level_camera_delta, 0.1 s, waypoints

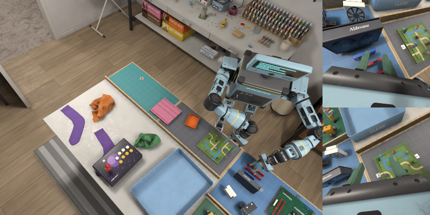R 553 1450 676, -57 75 -34, -50 1 87, 70. L 723 1522 552, -69 71 -14, -20 -1 98, 35. Base. Camera 1624, 5 83 56, 100 -5 0

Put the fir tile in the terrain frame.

done
